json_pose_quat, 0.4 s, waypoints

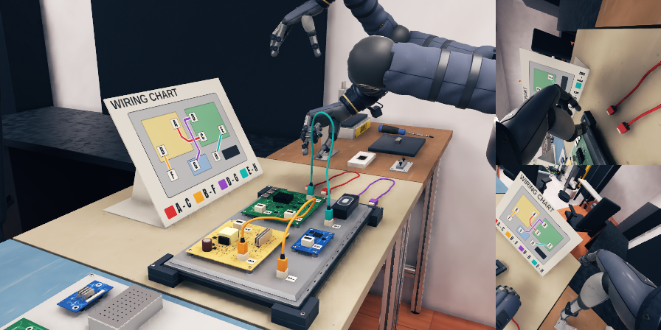R 606 -165 340, 0 0 -100, 100 0 0, 96, tips 15 -12 123, 21 106 124, 4 106 125, -13 107 122, -28 104 102. L 531 -39 104, 23 54 -81, -92 40 0, 14, tips 15 -27 124, 15 -67 126, 6 -44 74, -10 -40 66, -22 -39 59. Camera 383 1067 425, 26 -91 -31, -96 -28 0
{"right": {"position": [0.606, -0.165, 0.340], "rotation": [0.000, 0.707, 0.707, 0.000], "gripper": 0.096, "thumb": [0.015, -0.012, 0.123], "index": [0.021, 0.106, 0.124], "middle": [0.004, 0.106, 0.125], "ring": [-0.013, 0.107, 0.122], "little": [-0.028, 0.104, 0.102]}, "left": {"position": [0.531, -0.039, 0.104], "rotation": [0.255, -0.523, 0.796, 0.169], "gripper": 0.014, "thumb": [0.015, -0.027, 0.124], "index": [0.015, -0.067, 0.126], "middle": [0.006, -0.044, 0.074], "ring": [-0.010, -0.040, 0.066], "little": [-0.022, -0.039, 0.059]}}

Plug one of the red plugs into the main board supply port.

{"left": {"position": [0.528, -0.050, 0.039], "rotation": [0.320, -0.492, 0.782, 0.207], "gripper": 0.013, "index": [0.015, -0.066, 0.126], "middle": [0.006, -0.043, 0.074], "little": [-0.022, -0.039, 0.060]}}
